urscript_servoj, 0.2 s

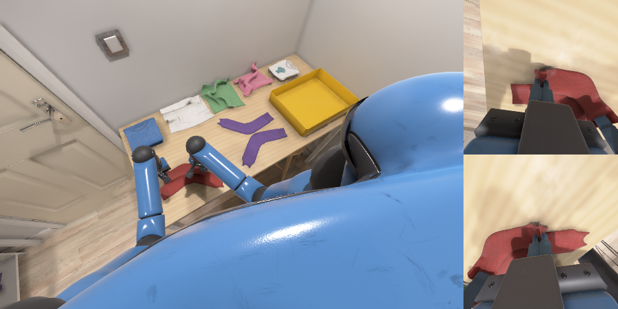R joints -25 6 95 0 -101 64, 435 -47 42, 0 0 -100, -63 -78 0, 4. L joints -11 8 92 0 -100 21, 479 138 43, 0 0 -100, 17 -98 0, 5. Torso joints 716. Base. Camera 87 -27 841, 40 -19 -89, -43 -90 0
servoj([-0.4417, 0.1041, 1.6550, 0.0029, -1.7618, 1.1241]) # right
rq_move(243) # right
servoj([-0.1936, 0.1399, 1.6112, -0.0008, -1.7509, 0.3672]) # left
rq_move(243) # left
set_torso([0.716])
set_base([0.000, 0.000, 0.0000])

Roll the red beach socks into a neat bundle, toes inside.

servoj([-0.4528, 0.0730, 1.6710, 0.0033, -1.7449, 1.1351]) # right
rq_move(239) # right
servoj([-0.2006, 0.1069, 1.6299, 0.0000, -1.7355, 0.3755]) # left
rq_move(238) # left
